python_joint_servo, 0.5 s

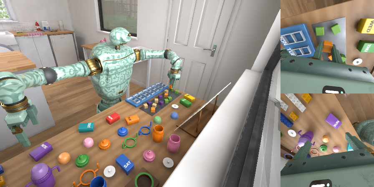R joints 147 78 -113 49 -148 138 -145, 417 -709 983, 1 1 -100, -87 49 0, 110. L joints 110 50 -90 103 130 -113 153, 540 250 878, 0 0 -100, 89 -45 1, 27. Torso joints 180. Base. Camera 991 -730 1411, -54 66 -51, 76 65 4
right.servo_j([2.563, 1.370, -1.965, 0.864, -2.576, 2.407, -2.525])
right.gripper.move(0.110)
left.servo_j([1.927, 0.877, -1.567, 1.798, 2.271, -1.969, 2.671])
left.gripper.move(0.027)
torso.move(0.180)
base.move(0.000, 0.000, 0.000)

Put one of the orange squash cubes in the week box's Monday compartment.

right.servo_j([2.564, 1.370, -1.965, 0.865, -2.577, 2.408, -2.525])
left.servo_j([1.878, 1.125, -1.474, 2.168, 2.332, -2.049, 2.150])
left.gripper.move(0.021)
